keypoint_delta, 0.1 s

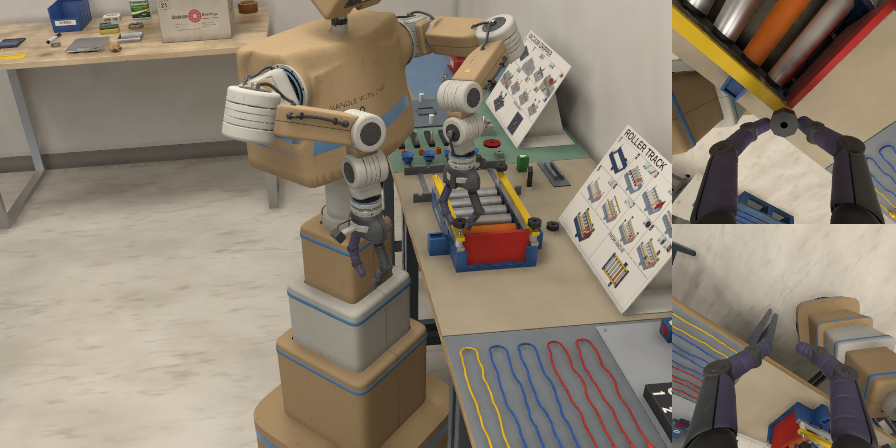R 23 810 1187, 0 100 0, -63 0 77, 27, tips 0 -22 146, 0 21 147. L 245 860 1465, 0 100 0, 75 0 -66, 28, tips 0 23 146, 0 -22 147. Base. Camera 995, -3 50 86, 100 5 0

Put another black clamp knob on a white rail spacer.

R500500500503500496498500503t500500500 L499507499490501510512501490t500491497i500513496 B500500500
